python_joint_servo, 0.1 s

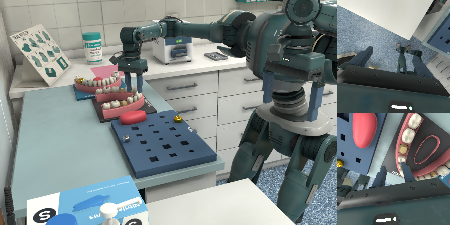R joints 90 69 -86 103 -89 94 6, 441 -359 107, 0 0 -100, 47 -88 0, 41. L joints 122 67 -97 108 -71 107 -137, 391 329 251, 0 0 -100, 0 -100 0, 110. Torso joints 418. Base. Camera 953 765 530, -47 -79 -40, -85 52 -3
right.servo_j([1.576, 1.197, -1.509, 1.790, -1.553, 1.634, 0.107])
right.gripper.move(0.041)
left.servo_j([2.127, 1.174, -1.697, 1.879, -1.241, 1.872, -2.399])
left.gripper.move(0.110)
torso.move(0.418)
base.move(0.000, 0.000, 0.000)

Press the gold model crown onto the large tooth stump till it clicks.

right.servo_j([1.578, 1.150, -1.519, 1.926, -1.546, 1.623, 0.116])
left.servo_j([2.123, 1.178, -1.700, 1.885, -1.245, 1.865, -2.398])
torso.move(0.421)
